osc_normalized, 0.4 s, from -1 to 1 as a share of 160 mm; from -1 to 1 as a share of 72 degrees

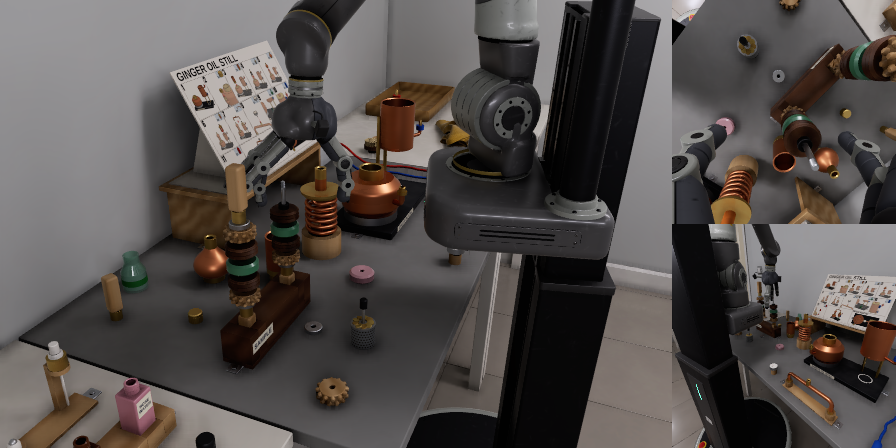R 386 59 1035, 4 11 -99, 89 44 8, 130, tips 0 -79 176, 30 124 157, 0 74 178, -30 124 157. Base. Camera 166 1052 1477, 14 -88 -44, -99 -16 0

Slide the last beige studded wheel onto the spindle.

[-0.439, 0.296, 0.158, 0.104, 0.087, 0.135, -0.31, 0.000, 0.054, 0.003, 0.000, 0.000, 0.000, 0.000, -0.100, 0.002, 0.000, 0.000, 0.000, 0.000, 0.000, 0.000]
